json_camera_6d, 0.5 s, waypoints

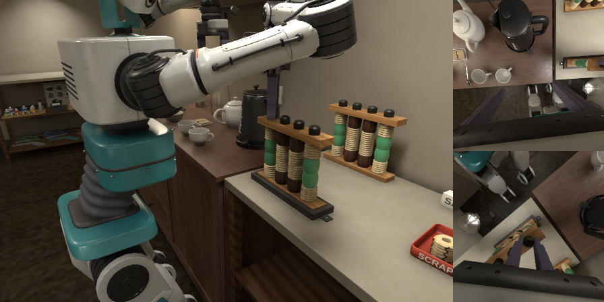R 132 -108 860, 2 93 37, 31 -36 88, 27. L -45 -272 1038, 2 93 37, 56 29 -78, 128. Base. Camera 443, -2 -93 -37
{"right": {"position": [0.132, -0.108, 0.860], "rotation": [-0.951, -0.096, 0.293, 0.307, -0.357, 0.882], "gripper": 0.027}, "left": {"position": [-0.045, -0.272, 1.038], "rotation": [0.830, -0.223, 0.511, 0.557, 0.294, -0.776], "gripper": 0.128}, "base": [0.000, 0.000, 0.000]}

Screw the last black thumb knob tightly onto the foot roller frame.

{"right": {"position": [0.132, -0.107, 0.859], "rotation": [-0.093, -0.368, 0.925, 0.995, -0.054, 0.079], "gripper": 0.000}, "left": {"position": [-0.045, -0.272, 1.037], "rotation": [0.830, -0.223, 0.512, 0.557, 0.295, -0.776], "gripper": 0.128}, "base": [0.000, 0.000, 0.000]}
